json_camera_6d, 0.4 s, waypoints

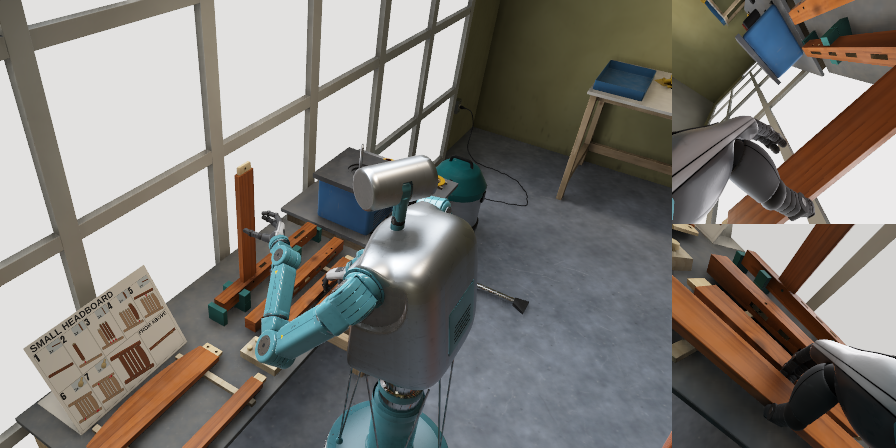R -4 251 2062, -5 81 59, -84 -35 41, 39, tips 15 21 124, 21 74 125, 4 75 125. L -261 -1 1891, -85 -34 40, -52 49 -70, 80, tips 16 1 125, 21 -94 126, 4 -94 125. Base. Camera 1474, 6 -81 -59
{"right": {"position": [-0.004, 0.251, 2.062], "rotation": [-0.540, 0.472, -0.697, -0.840, -0.354, 0.411], "gripper": 0.039, "thumb": [0.015, 0.021, 0.124], "index": [0.021, 0.074, 0.125], "middle": [0.004, 0.075, 0.125]}, "left": {"position": [-0.261, -0.001, 1.891], "rotation": [-0.046, 0.802, 0.595, -0.523, 0.488, -0.699], "gripper": 0.080, "thumb": [0.016, 0.001, 0.125], "index": [0.021, -0.094, 0.126], "middle": [0.004, -0.094, 0.125]}, "base": [0.000, 0.000, 0.000]}

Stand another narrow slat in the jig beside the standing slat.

{"right": {"position": [-0.020, 0.231, 2.053], "rotation": [-0.600, 0.374, -0.707, -0.785, -0.446, 0.431], "gripper": 0.024, "thumb": [0.018, 0.056, 0.112], "index": [0.020, 0.048, 0.117], "middle": [0.004, 0.062, 0.121]}, "left": {"position": [-0.278, 0.065, 1.856], "rotation": [0.148, 0.758, 0.635, -0.392, 0.634, -0.666], "gripper": 0.057, "thumb": [0.015, -0.011, 0.125], "index": [0.021, -0.084, 0.126], "middle": [0.004, -0.084, 0.125]}, "base": [0.000, 0.000, 0.000]}
